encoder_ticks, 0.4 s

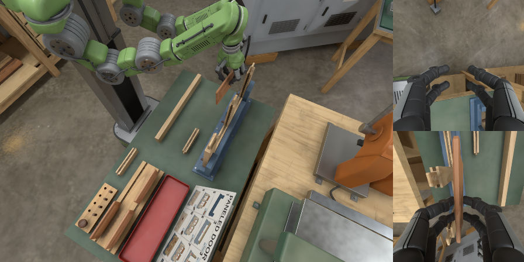R joints -26 35 65 27 104 164 -43, 586 44 327, 13 4 -99, -99 11 -13, 9, tips 18 -11 145, 18 13 146, -18 13 146, -18 -12 145. L joints 21 -22 76 68 126 128 -71, 496 391 169, 26 25 -94, 97 -7 25, 34, tips 19 25 146, 18 -25 146, -18 -26 147, -18 25 147. Torso joints 676. Base. Camera 712 -497 972, -19 38 -91, 88 47 1
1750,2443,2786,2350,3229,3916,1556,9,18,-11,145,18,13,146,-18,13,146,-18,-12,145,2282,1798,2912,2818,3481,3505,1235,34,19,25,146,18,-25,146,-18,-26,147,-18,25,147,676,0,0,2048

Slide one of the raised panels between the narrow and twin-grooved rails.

1720,2833,2366,2308,3310,3819,1613,0,18,20,125,18,-32,110,-18,-33,111,-18,31,114,2282,1797,2914,2819,3481,3507,1234,34,19,25,146,18,-25,146,-18,-25,146,-18,25,147,676,0,0,2048
